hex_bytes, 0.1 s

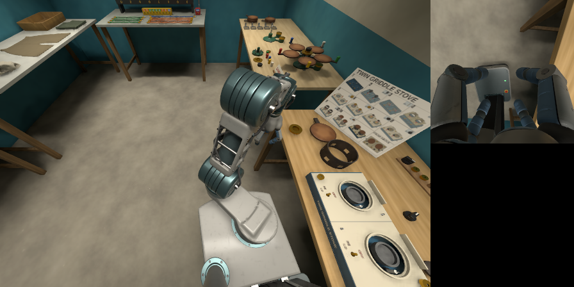R 238 586 455, 0 100 1, 76 1 -65, 78, tips 0 -49 157, 49 0 157, 0 48 157, -49 0 157. Base. Head -11 55. Camera 707, 0 82 57, 100 0 0

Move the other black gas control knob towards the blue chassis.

80080080080080080082D80080080080080080080080080080080080095B7F9760800800
